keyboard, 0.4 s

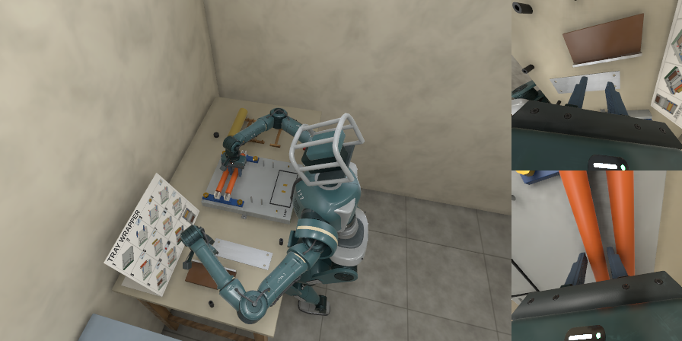R -158 1246 980, 0 100 0, -96 0 27, 37. L -232 1178 520, 14 99 10, -76 5 65, 34. Base. Camera 1334, -4 78 62, 100 5 0

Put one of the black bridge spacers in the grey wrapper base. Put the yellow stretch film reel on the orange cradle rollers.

R> r16 L> a2 f44 s78 i7 e11 l7
